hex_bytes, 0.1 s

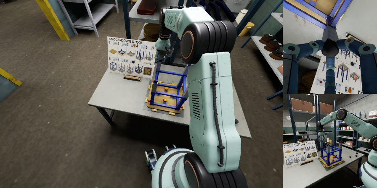R 130 479 609, -1 100 -1, -98 -1 21, 25, tips 0 -20 144, 19 11 144, -17 11 144. Base. Camera 783, 0 84 55, 100 0 0

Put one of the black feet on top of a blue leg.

7F880A7DF7FF7E37FFD0E8007F280181980F8047E480F804800800800
